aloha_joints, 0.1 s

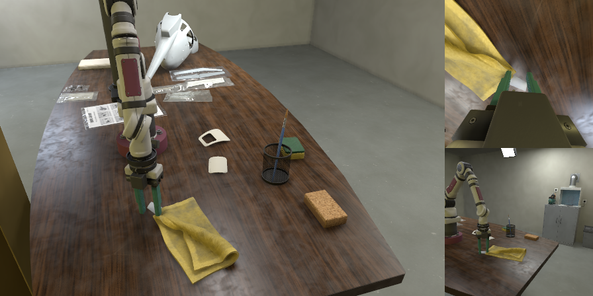R joints 91 40 114 -7 30 21, -9 -366 20, 0 0 -100, -86 51 0, 33. Camera -9 -1053 603, 23 82 -52, 96 -27 0
[1.597, 0.697, 1.987, -0.128, 0.532, 0.370, 0.41]

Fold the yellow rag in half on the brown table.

[1.597, 0.677, 1.989, -0.134, 0.553, 0.347, 0.41]
